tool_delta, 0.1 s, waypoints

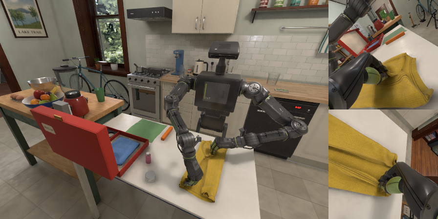R 132 645 500, -28 95 13, 67 29 -69, 0, tips 16 42 125, 22 53 127, 4 47 125, -12 47 122, -28 49 109. L 315 636 710, -37 91 18, 89 40 -22, 0, tips 15 -41 125, 22 -54 126, 4 -48 126, -13 -47 122, -28 -49 110. Base. Camera 1469, 0 45 89, 100 -1 0

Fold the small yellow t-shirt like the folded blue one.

R501501500499500500500t505544472i496472486m502488493l500500500 L500500500499500500500t507455472i497527486m502514491r500499500l500500500 B500500500
